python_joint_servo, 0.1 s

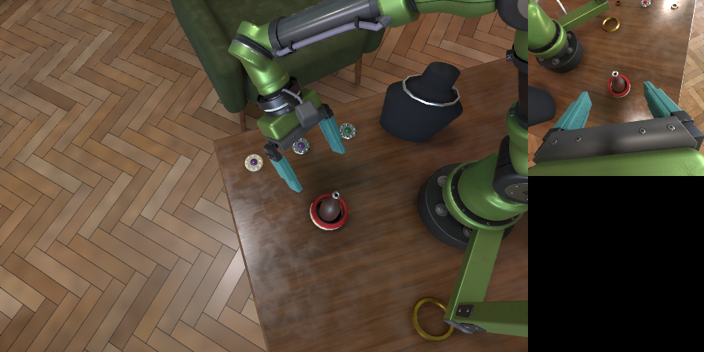R joints -5 25 6 101 -19 109 -10, 288 114 159, -60 22 -77, 34 94 0, 94. Camera 230 342 675, 23 -30 -93, -88 -48 -6
arm.servo_j([-0.080, 0.441, 0.097, 1.755, -0.326, 1.907, -0.182])
arm.gripper.move(0.094)

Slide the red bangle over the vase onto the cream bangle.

arm.servo_j([-0.075, 0.446, 0.099, 1.733, -0.345, 1.938, -0.197])
